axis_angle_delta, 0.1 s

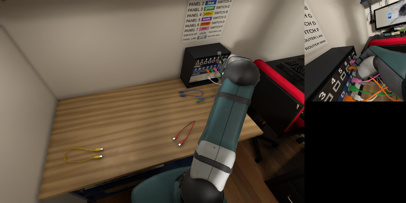R 696 -488 1024, 85 1 -53, 5 -100 6, 1, tips 16 36 124, 16 59 125, 7 45 63. Base. Head -15 49. Camera 15 153 1562, 64 -17 -75, -26 -97 0

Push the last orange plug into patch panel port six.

position: 0.3 0.0 -0.1; rotation: -0.52 -0.11 0.84 0.1; gripper: 0.0; thumb: 0.5 3.2 -1.5; index: 0.7 -3.1 -1.7; middle: 0.0 0.0 0.1
base: 0.0 0.0 0.0
